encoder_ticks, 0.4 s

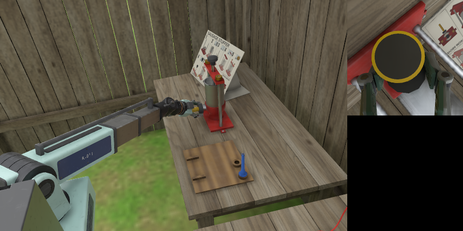R joints 40 73 127 127 -45 -22 102, 673 -604 66, 45 -72 -53, 77 0 64, 52. Torso joints 656. Base. Camera -569 -367 936, 82 -7 -57, -17 -98 -13
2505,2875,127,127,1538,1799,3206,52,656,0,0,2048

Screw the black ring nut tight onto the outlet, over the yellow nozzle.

2486,2901,137,137,1578,1651,3052,68,657,0,0,2048
